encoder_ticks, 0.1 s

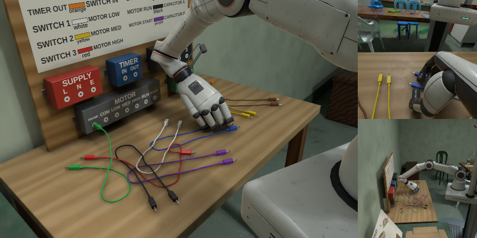R joints -4 71 56 -57 118 163, 616 -81 8, -3 -47 -88, -100 6 0, 10, tips 24 44 154, 25 89 156, 9 62 105, -14 57 94, -30 55 85. Torso joints 576. Base. Camera -104 423 497, 79 -37 -48, -44 -90 -4
2001,2859,2680,1400,3389,3899,10,24,44,154,25,89,156,9,62,105,-14,57,94,-30,55,85,576,0,0,2048

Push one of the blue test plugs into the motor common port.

2002,2873,2655,1391,3402,3887,10,24,45,155,25,89,156,9,62,106,-14,57,94,-30,56,84,576,0,0,2048
